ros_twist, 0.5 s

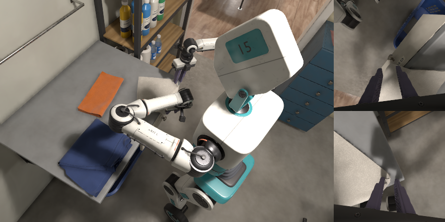R 466 -206 190, 4 9 -100, -33 -94 -9, 25. L 344 -6 199, 29 -17 -94, 54 84 1, 36. Base. Camera 8 582 1201, 29 -47 -83, -74 -67 12

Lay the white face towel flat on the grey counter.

right_twist: {linear: {x: -0.006, y: -0.021, z: 0.014}, angular: {x: -0.12, y: 0.06, z: -0.05}}
right_gripper: {position: 0.029}
left_twist: {linear: {x: -0.006, y: 0.040, z: 0.052}, angular: {x: 0.07, y: 0.01, z: -0.18}}
left_gripper: {position: 0.039}
cmd_vel: {linear: {x: 0.000, y: 0.000}, angular: {z: 0.000}}
